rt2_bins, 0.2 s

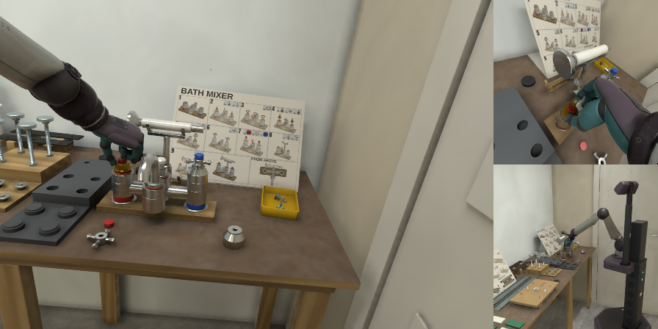R 587 157 126, 26 23 -94, 72 -69 3, 17, tips 15 24 124, 15 69 125, 7 43 74, -10 40 66, -21 39 59. Base. Camera 35 -284 407, 90 23 -36, 29 -95 12

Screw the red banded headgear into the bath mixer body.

0 128 128 128 127 127 157 214 128 128 128 128 128 128 128 128 128 128 128 128 128 128 128 128 128 128
